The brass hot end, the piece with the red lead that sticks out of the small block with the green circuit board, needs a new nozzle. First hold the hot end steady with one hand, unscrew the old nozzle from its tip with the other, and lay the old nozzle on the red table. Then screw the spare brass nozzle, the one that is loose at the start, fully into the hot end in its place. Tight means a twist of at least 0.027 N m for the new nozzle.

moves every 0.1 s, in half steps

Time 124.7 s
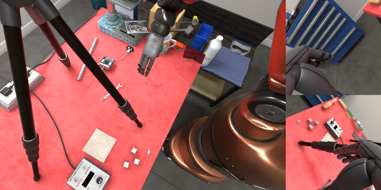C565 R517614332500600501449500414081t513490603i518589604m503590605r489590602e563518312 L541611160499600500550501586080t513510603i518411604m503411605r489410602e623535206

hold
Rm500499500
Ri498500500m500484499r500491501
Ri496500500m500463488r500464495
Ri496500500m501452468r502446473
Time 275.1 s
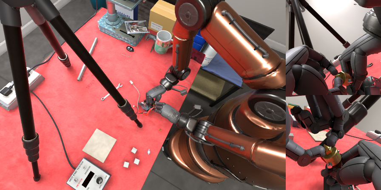C565 R521663306487579440405472485000t512546600i518532601m504528597r492537547e542561340 L526650304449572547569567472002t515474591i516456591m505462553r491464547e594572242

L499498502465548534500
L499498502465548534500
L499498502466546532500
Rt506519488 L497498500471540526500
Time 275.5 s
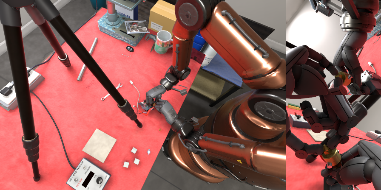C565 R522663306487579440405472484000t512545601i518532601m504528597r492537547e542561340 L526650305448572546535567435002t515474591i516456591m505462553r491464547e594571243

L497498500479530519500
L497498500489516512500
hold
hold
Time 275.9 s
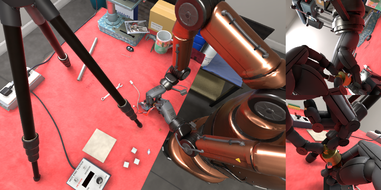C565 R521663306487579440405472484000t512546600i518532601m504528597r492537547e542561340 L526650305448572546523564427002t515474591i516456591m505462553r491464547e594571245

Lt501491496i501507496
Rt505519489 Lt500497499i500502499
Lt500501500i500499500
Lt500504500i500497500
Rt505519488 Lt500506500i499495500
Lt500503500
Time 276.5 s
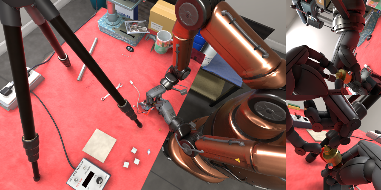C565 R522663306487579440405472484000t512546600i517532601m504528597r492537547e542561340 L526650305448572546524564427008t515478591i515452591m505462553r491464547e594571245

Lt500499500i499495500m500500501r500500501
Li499496500m500501504r500501504
L500498500502498497500t500497500m500502506
L501500498513482489500m500501506r500501505
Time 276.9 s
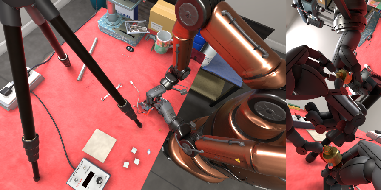C565 R522663306487579440405472484000t512546600i517532601m504528597r492537547e542561340 L526650305449572547527565429007t514476591i515448591m505464557r491465551e594571244

L501500496525464479500m500500505r501501504
L501502496538448465500m500499504r501501504e501500486
L501500496547436455500m500500502
L501502496553430452500m500500502
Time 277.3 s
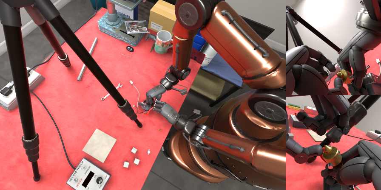C565 R522663306487579440405472484000t512546600i517532601m504528597r492537547e542561340 L526650304449572547562569462007t514475591i515447591m505464561r492466555e594572241

L501502496554428450500
L501502496552430449500
L502504497550430448500
L504504498550430448500
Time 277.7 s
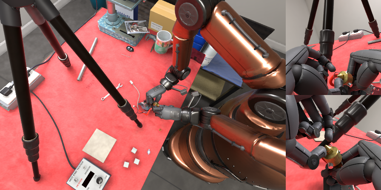C565 R522663306487579440405472484000t512546600i517532601m504528597r492537547e542561340 L526650303451572550587540528007t514475591i515447591m505464562r492466555e593572241

L504504498550430448500
L503502500549426446500
Rt505518489 L503500500548426448500
L504500501546424450500
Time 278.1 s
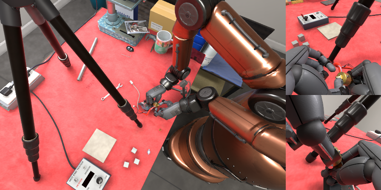C565 R522663306487579440405472484000t512546600i517532601m504528597r492537547e542561340 L526651303452571551557481580007t514475591i515447591m505464562r492466555e593572243

L504502501545424451500
L505502504546424450500t501499499
L505502504544426453500
L505500504537438463500
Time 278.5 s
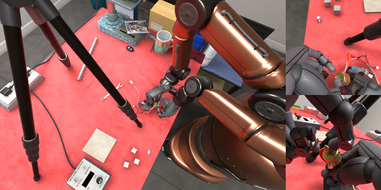C565 R522663306487579440405472484000t512546600i517532601m504528597r492537547e542561340 L527651304449572548494442581006t515475590i515447591m505464562r492466555e593578246

L503500502528454471500
L502500501516476485500
hold
hold
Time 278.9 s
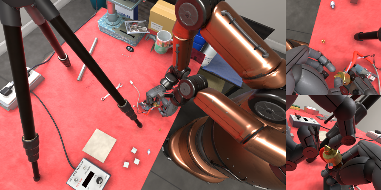C565 R522663306487579440405472484000t512546600i517532601m504528597r492537547e542561340 L527652304449572547476435572006t515474590i515447591m505464562r492466555e593581246

Ri492483487 L502500501502494497500
L502500501506486492500
L500500503509484491500
L500498503509486491500
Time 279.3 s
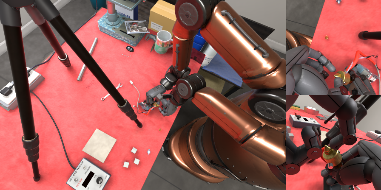C565 R522663306487579440405472484000t512546600i517532601m504528597r492537547e542561340 L528652305448572546466433567006t515474590i515447591m505464562r492466555e593582247

Ri491482486 L502498501504492495500
hold
hold
hold
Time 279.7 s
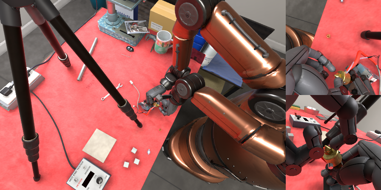C565 R522663306487579440405472484000t512546600i517532601m504528597r492537547e542561340 L528652305448573545464433565006t515474590i515447591m505464562r492466555e593582248

L500500497t500496500i501504500
L500500497499502502500
L500500497492512507500i500504500
L500502497485524514500t500502500i500504500
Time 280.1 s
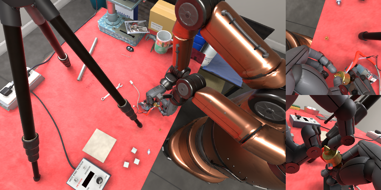C565 R522663306487579440405472484000t512546600i517532601m504528597r492537547e542561340 L528652304448572546468434568003t515472590i516451591m505464562r492466555e593582248

L500502497476538522500i500504500
L498502496469548529500i501505500e501482496
L498500496465552531500i501505500
L498500496468552531500t500499500i500500499
